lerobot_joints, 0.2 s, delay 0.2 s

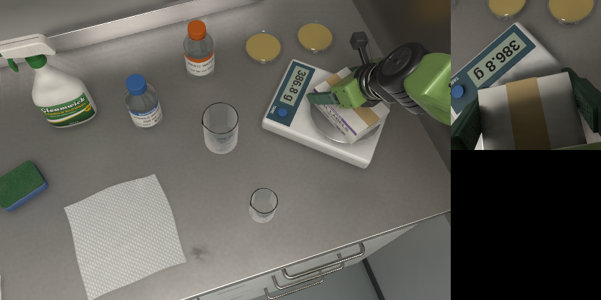R joints 4 48 87 47 18 114, 1092 -24 980, 54 19 -82, 33 -94 0, 88. Torso joints 663. Camera 679 335 1782, 39 -12 -91, -30 -95 0
{"j1.pos": 4.5, "j2.pos": 48.1, "j3.pos": 86.6, "j4.pos": 47.5, "j5.pos": 18.5, "j6.pos": 114.2, "grip.pos": 85, "t1.pos": 662.8}

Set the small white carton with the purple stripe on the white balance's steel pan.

{"j1.pos": 4.5, "j2.pos": 48.2, "j3.pos": 86.6, "j4.pos": 47.7, "j5.pos": 18.4, "j6.pos": 113.9, "grip.pos": 100, "t1.pos": 662.8}
